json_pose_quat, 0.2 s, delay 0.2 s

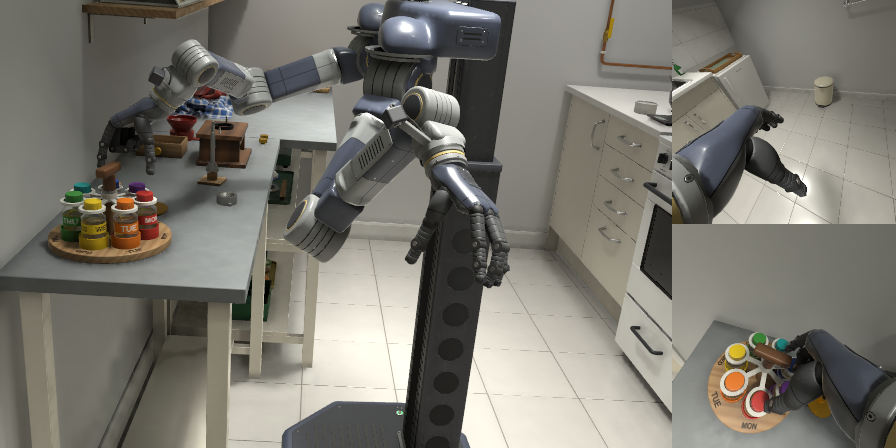R 583 139 154, 7 23 -97, 96 -27 0, 59, tips 14 -4 124, 15 97 126, 7 44 74, -10 41 65, -21 38 59. L 63 646 185, 24 34 -91, 64 -76 -12, 96, tips 15 12 123, 21 -106 124, 4 -106 125, -13 -107 122, -28 -104 102. Base. Camera 289 1512 546, -8 -94 -34, -100 6 7
{"right": {"position": [0.583, 0.139, 0.154], "rotation": [0.072, -0.790, -0.601, -0.098], "gripper": 0.059, "thumb": [0.014, -0.004, 0.124], "index": [0.015, 0.097, 0.126], "middle": [0.007, 0.044, 0.074], "ring": [-0.010, 0.041, 0.065], "little": [-0.021, 0.038, 0.059]}, "left": {"position": [0.063, 0.646, 0.185], "rotation": [0.125, -0.922, -0.323, -0.171], "gripper": 0.096, "thumb": [0.015, 0.012, 0.123], "index": [0.021, -0.106, 0.124], "middle": [0.004, -0.106, 0.125], "ring": [-0.013, -0.107, 0.122], "little": [-0.028, -0.104, 0.102]}, "base": [0.000, 0.000, 0.000]}

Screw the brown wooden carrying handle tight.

{"right": {"position": [0.535, 0.156, 0.155], "rotation": [0.066, -0.765, -0.636, -0.082], "gripper": 0.060, "thumb": [0.015, -0.003, 0.125], "middle": [0.006, 0.044, 0.073], "ring": [-0.010, 0.040, 0.066], "little": [-0.021, 0.039, 0.059]}, "left": {"position": [0.063, 0.645, 0.185]}}
